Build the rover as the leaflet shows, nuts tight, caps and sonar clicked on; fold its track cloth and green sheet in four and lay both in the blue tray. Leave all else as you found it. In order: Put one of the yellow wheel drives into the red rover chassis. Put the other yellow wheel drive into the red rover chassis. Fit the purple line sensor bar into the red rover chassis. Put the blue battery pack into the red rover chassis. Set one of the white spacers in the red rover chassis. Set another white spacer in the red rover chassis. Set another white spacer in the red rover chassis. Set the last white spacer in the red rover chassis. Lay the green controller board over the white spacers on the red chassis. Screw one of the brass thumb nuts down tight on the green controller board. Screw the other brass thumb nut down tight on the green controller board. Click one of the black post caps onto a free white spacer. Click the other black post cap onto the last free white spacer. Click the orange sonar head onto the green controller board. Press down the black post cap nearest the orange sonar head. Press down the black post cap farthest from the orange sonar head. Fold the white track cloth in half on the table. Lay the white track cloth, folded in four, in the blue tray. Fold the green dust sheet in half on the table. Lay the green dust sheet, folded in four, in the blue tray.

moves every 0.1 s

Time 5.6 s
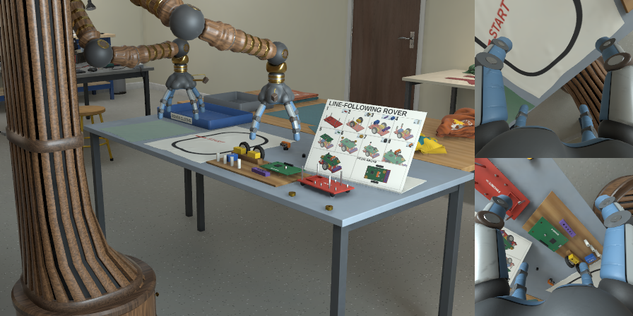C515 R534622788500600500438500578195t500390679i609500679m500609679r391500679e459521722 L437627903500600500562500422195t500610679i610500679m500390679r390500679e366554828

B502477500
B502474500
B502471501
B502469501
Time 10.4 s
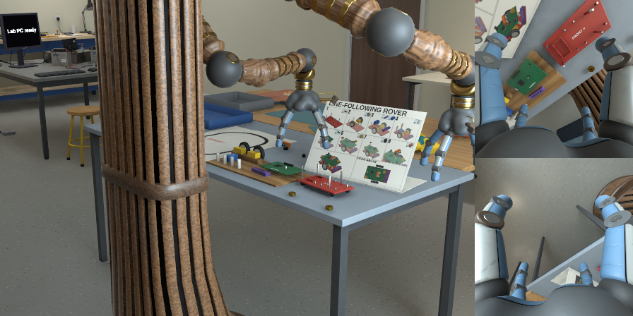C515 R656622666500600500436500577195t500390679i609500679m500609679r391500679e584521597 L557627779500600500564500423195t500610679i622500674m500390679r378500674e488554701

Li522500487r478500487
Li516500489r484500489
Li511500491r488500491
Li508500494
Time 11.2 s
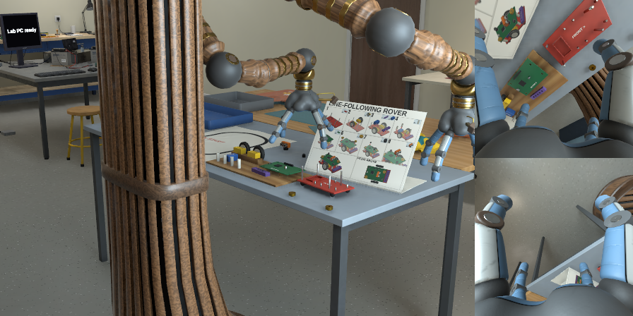C515 R656622666500600500436500577195t500390679i609500679m500609679r391500679e584521597 L556627780499600500560500420186t500603679i646500658m500397679r354500658e487555701

L492500510500512500500t500490500m500511500
L491501513500515499500t500493500m500511500
L491502514500516499500t500495500m500511500
L491502513499517500500t500495500m500511500
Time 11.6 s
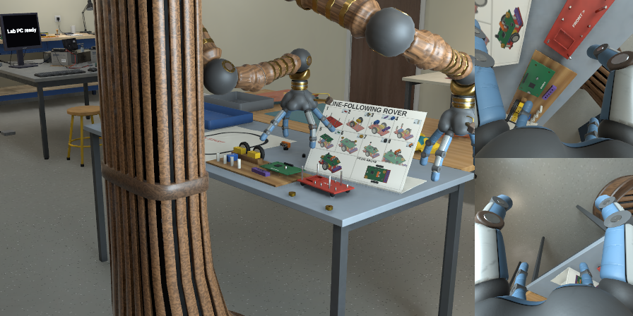C515 R656622666500600500436500577195t500390679i609500679m500609679r391500679e584521597 L553628785500600500540500408161t500593679i646500658m500412679r354500658e484561706

L490501513500517500500t500494500m500511500
L490501514500516500500t500492500m500511500
L491501513500516500500t500492500m500504500
L490501513499516500500t500492500m500505500e501505509
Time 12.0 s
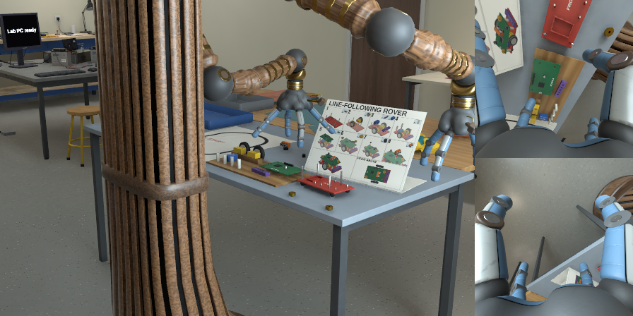C515 R656622666500600500436500577195t500390679i609500679m500609679r391500679e584521597 L549629791500600501515501401142t500583679i646500658m500422679r354500658e481567712

L490502514499516500500t500492500e505500504
L491502513500515499500t500496500m500501500e502502506
L493501510500512500500t500497500i499500501m500511500r502500502e500503506
L494500507500509500500t500501500i500500499m500501500r500500499e503500503
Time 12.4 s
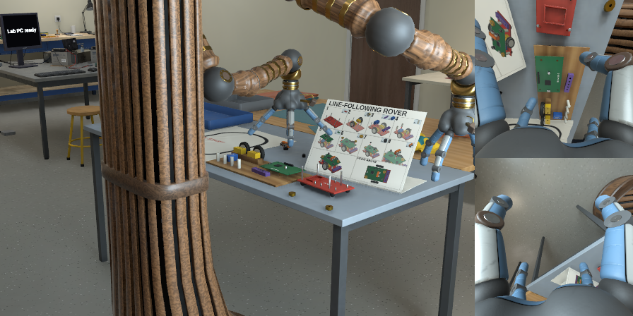C515 R656622666500600500436500577195t500390679i609500679m500609679r391500679e584521597 L546629796500600500493500400130t500578679i646500658m500428679r355500658e482568715

Lt500498500r500500499
Lt500499500i501500499m500501500r499500499
Lt500497500m500498500
Li503500497
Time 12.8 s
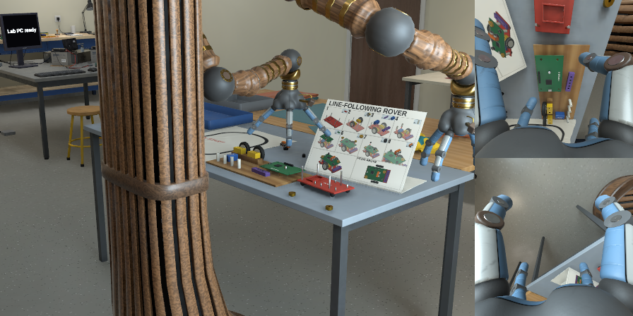C515 R656622666500600500436500577195t500390679i609500679m500609679r391500679e584521597 L546630797500600500491500400129t500575679i643500660m500426679r354500657e482568715

Li504500496
hold
L498499501i503500497
L497499501
hold
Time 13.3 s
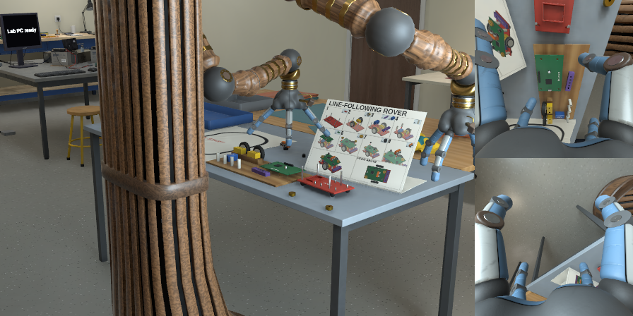C515 R656622666500600500436500577195t500390679i609500679m500609679r391500679e584521597 L546629797500600500492500400130t500575679i641500662m500425679r354500657e482568715

Li503500497
hold
Li505500495
L496500504500503500500t500494500m500506500e504498500
L491500511500506500500t500489500m500511500e509495500
L485501520500510500500t500489500m500512500e506500507
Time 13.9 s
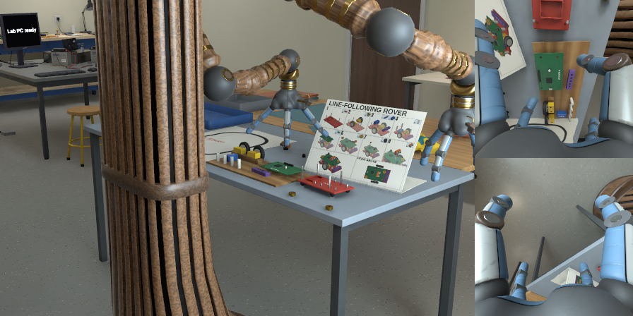C515 R656622666500600500436500577195t500390679i609500679m500609679r391500679e584521597 L544630799500600500487500401119t500569679i640500662m500430679r354500657e483567715

L480502528500514500500t500488500m500512500e498511518
L476503533500516500500t500488500m500512500
L475502533500517500500t500487500m500512500
L476502533500517499500t500495499i505500496m500507499r501500501
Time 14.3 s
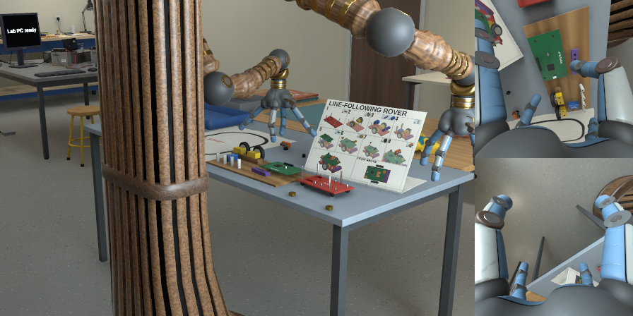C515 R656622666500600500436500577195t500390679i609500679m500609679r391500679e584521597 L535631813500600500464500407089t500554679i640500662m500445679r354500657e480574725

L477503532500516499500t500487496i502500498m500519495r506500505
L476503532500516500500t500498500i505500495m500502500r500500499
L476502532500516500500t500493499i502500498m500508498r502500502
L476502533500516500500t500504502i505500496m500494502r496500497
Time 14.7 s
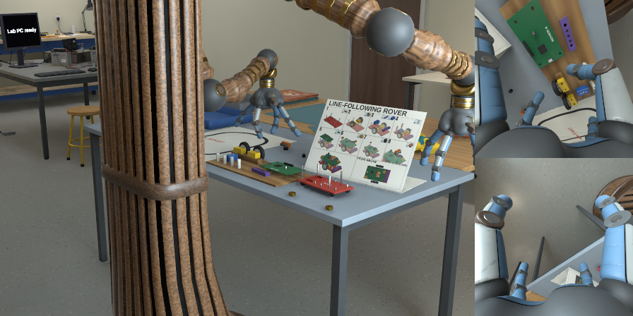C515 R656622666500600500436500577195t500390679i609500679m500609679r391500679e584521597 L525632827500600500441500419072t500546678i640500663m500454678r356500659e474581739

L476503533500517499500
L479503529500514499500
L484501521500510500500i504500496
L490500512500506500500
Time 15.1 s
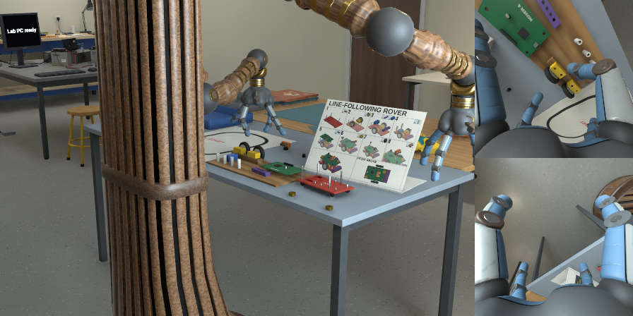C515 R656622666500600500436500577195t500390679i609500679m500609679r391500679e584521597 L517633840500600499425499434079t500549679i644500660m500451679r354500657e468585751

L495500504i503500497
Li504500496
hold
Lt500499500i503500497
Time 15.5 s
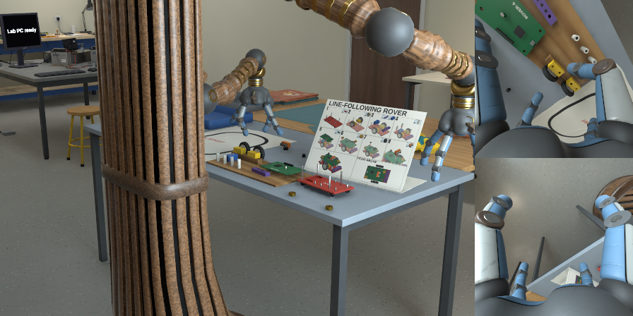C515 R656622666500600500436500577195t500390679i609500679m500609679r391500679e584521597 L516633841500600500423500436079t500549679i643500660m500451679r354500657e467586752

L499503502t500495500m500505500
L499507505501501500500
L499512507t500496500
L500517509500501499500t500497499m500503499r501500501
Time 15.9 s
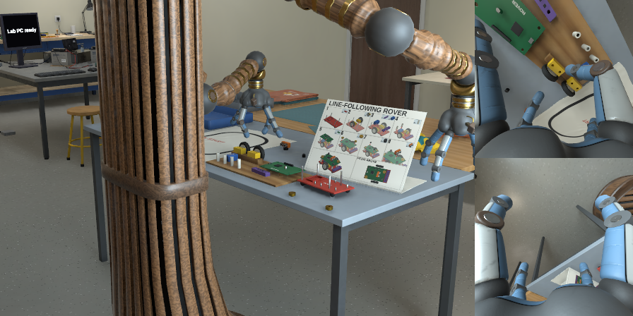C515 R656622666500600500436500577195t500390679i609500679m500609679r391500679e584521597 L516636843500600500423500436070t500544679i642500661m500455679r354500657e467586753

L500520508500501499500t500493498i501500499m500508498r503500503
L499521505t500501500i503500497m500501500r501500500
L499521502t500502501m500499501r499500499
L499521501i505500496r498500498
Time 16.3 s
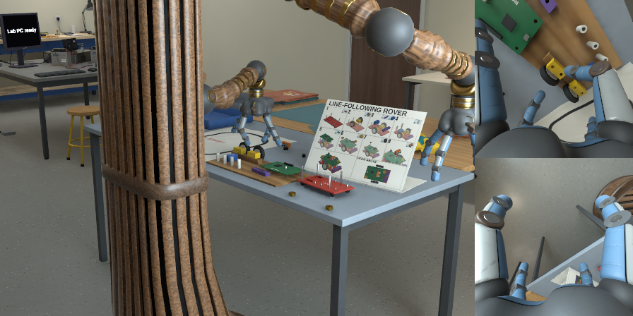C515 R656622666500600500436500577195t500390679i609500679m500609679r391500679e584521597 L516646845500600500422500437065t500543679i640500662m500458678r355500659e466587755

L499522500
L499522500e499500499
L499519500i504500496e500499499
L499514500e499500500
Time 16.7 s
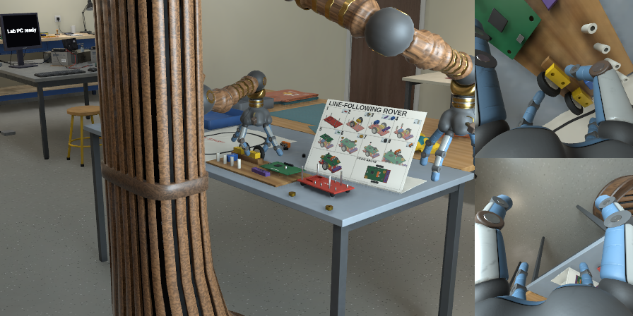C515 R656622666500600500436500577195t500390679i609500679m500609679r391500679e584521597 L517656845500600500422500437067t500544679i644500660m500457679r354500658e465587755

L498508500i503500497e499500500
L498503500i504500496
hold
hold
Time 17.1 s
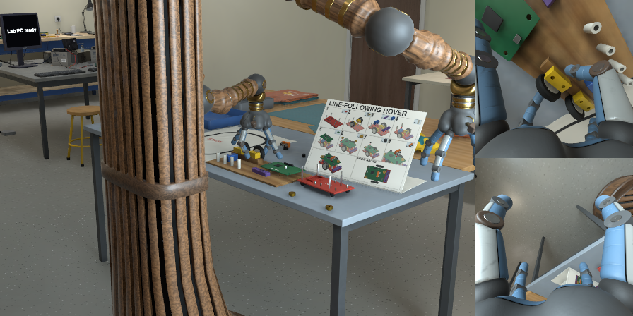C515 R656622666500600500436500577195t500390679i609500679m500609679r391500679e584521597 L517658845500600500422500437067t500544679i643500660m500457679r354500658e464587755

L499499500t500499500i503500497
Lt500494500m500505500
L499500500500501500500
Lt500494500m500505500
Lt500494500m500505500
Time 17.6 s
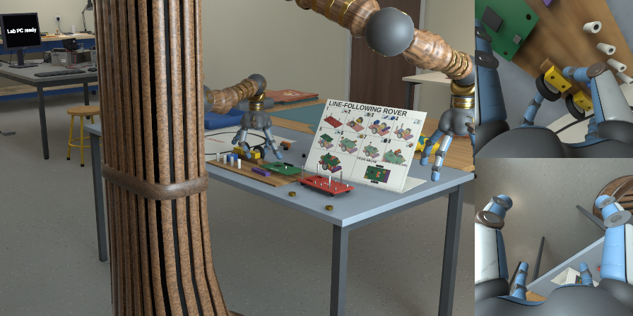C515 R656622666500600500436500577195t500390679i609500679m500609679r391500679e584521597 L517658845500600500422500438057t500538679i642500661m500461679r354500658e464587755

Lt500494500m500505500
Lt500494500m500505500
Lt500499500m500505500
Lm500505500
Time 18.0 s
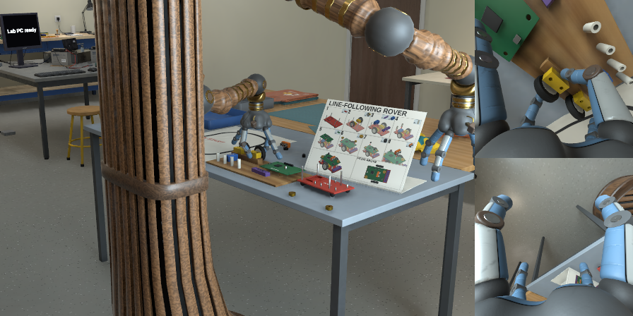C515 R656622666500600500436500577195t500390679i609500679m500609679r391500679e584521597 L517658845500600500422500438047t500532680i642500661m500466679r354500658e464587755

Lt500494498m500505498r501500501
Lt500487495i501500499m500513494r506500505
Lt500482491i497500503m500520489r508500506
Lt500483491i493500505m500522488r508500506
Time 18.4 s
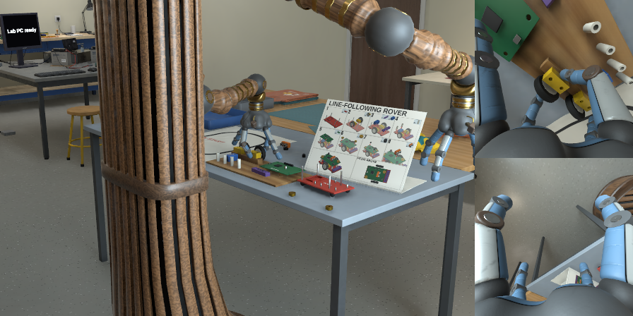C515 R656622666500600500436500577195t500390679i609500679m500609679r391500679e584521597 L517658845500600500422500438043t500530679i640500663m500468679r359500662e464587755

Lt500483492i493500506m500523489r508500506
Li492500505m500523489r508500506
Li492500505r508500505
Li492500505r508500505
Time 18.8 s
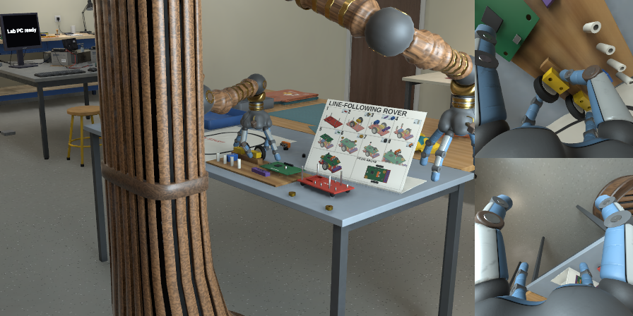C515 R656622666500600500436500577195t500390679i609500679m500609679r391500679e584521597 L517658845500600500422500438042t500530678i630500670m500468678r369500669e464587755

Li492500505r508500505
L499493500i492500504r508500505
L499482500r509500505
L501472497i496500502r507500504
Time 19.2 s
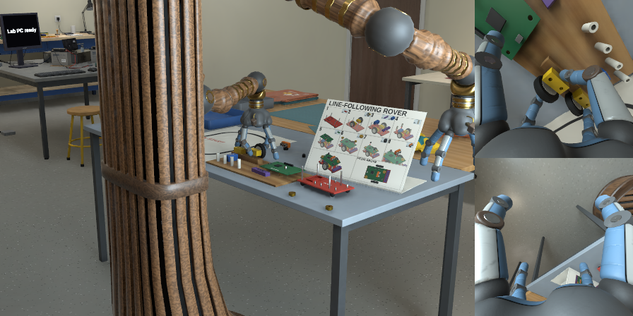C515 R656622666500600500436500577195t500390679i609500679m500609679r391500679e584521597 L517654845500600500422500438042t500530678i620500675m500468678r378500674e464587755

L504464492500501500500i495500502m500524488r505500502
L510461483
L517463474r502500501
L523471467e514493481
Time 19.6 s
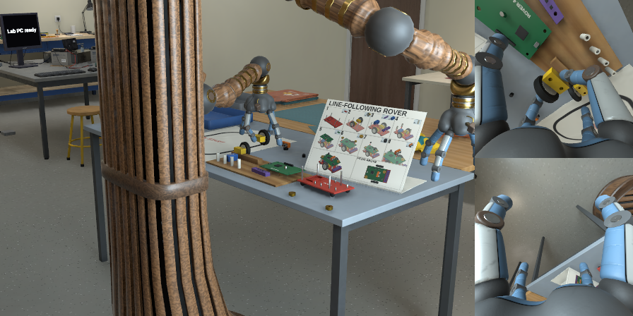C515 R656622666500600500436500577195t500390679i609500679m500609679r391500679e584521597 L522638838501600501421501438042t500530678i616500677m500468678r383500677e467586751

L524482466500501501500e513493480
L524490466
L524495467499501500500
L524498467
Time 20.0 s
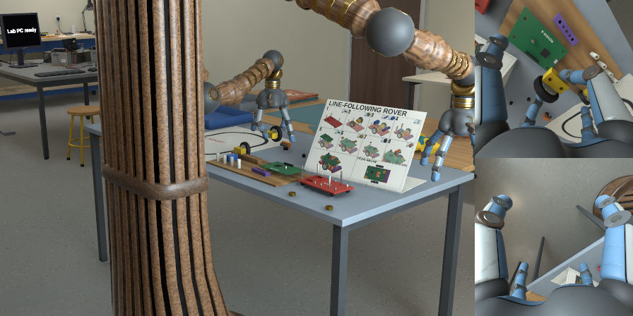C515 R656622666500600500436500577195t500390679i609500679m500609679r391500679e584521597 L533633823500600501420501439042t500530678i616500677m500468678r384500677e470583742

L525499467
L526498466
L527498465e511491481
L528499463499501500500e512490480
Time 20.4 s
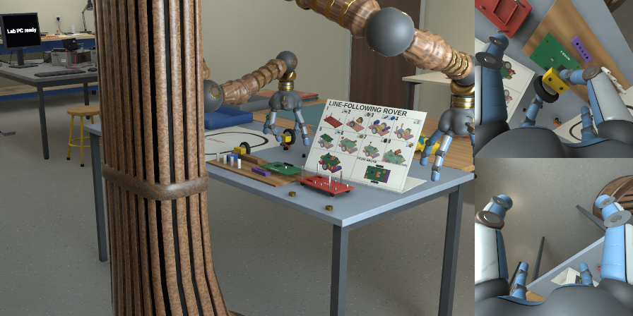C515 R656622666500600500436500577195t500390679i609500679m500609679r391500679e584521597 L545632808500600501420500440042t500530678i616500677m500468678r384500677e473580734

L528498462e511489482
L529498462500501499500e511489482
L531499461500501499500e512488482
L527499466e512489486
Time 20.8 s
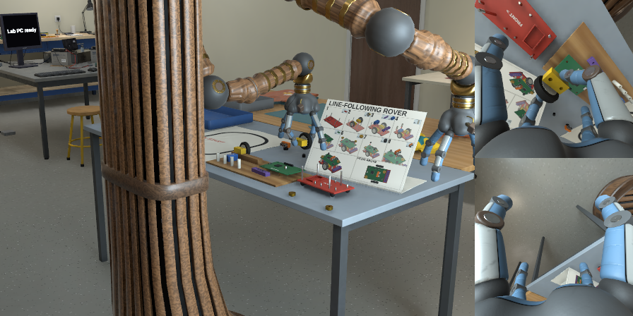C515 R656622666500600500436500577195t500390679i609500679m500609679r391500679e584521597 L559632790500600500419500441042t500530678i616500677m500468678r384500677e478575726

L521498474e510490489
L511499485
L503499494
hold
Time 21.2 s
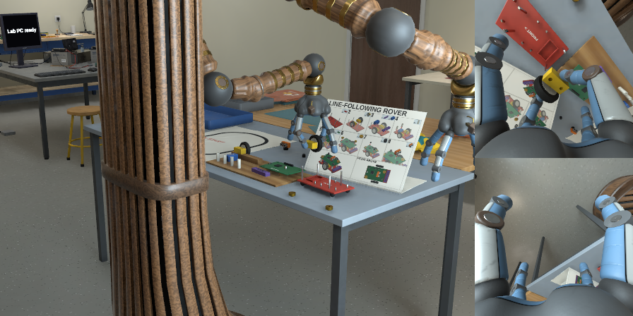C515 R656622666500600500436500577195t500390679i609500679m500609679r391500679e584521597 L565632783500600500419500441042t500530678i616500677m500468678r384500677e480573723

hold
L500499500
L506500494
L513500488
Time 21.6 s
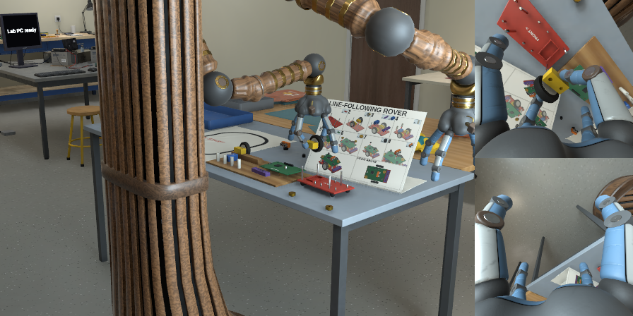C515 R656622666500600500436500577195t500390679i609500679m500609679r391500679e584521597 L566632782500600500419500441042t500530678i616500677m500468678r384500677e481572723

L520502482
L524504478
L523507479
L520509482e514490495
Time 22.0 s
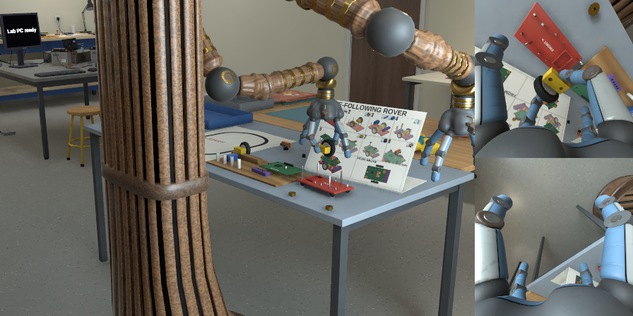C515 R656622666500600500436500577195t500390679i609500679m500609679r391500679e584521597 L577635773499600500420500441042t500530678i616500677m500468678r384500677e486568721

L515512486e511492497
L511514490
L507520493
L505526495
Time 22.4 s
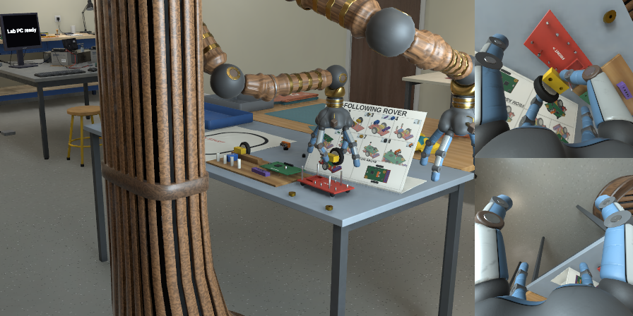C515 R656622666500600500436500577195t500390679i609500679m500609679r391500679e584521597 L583642768499600500419500441042t500530678i616500677m500468678r384500677e490566721

L503525497
L500518499
L499509500
hold
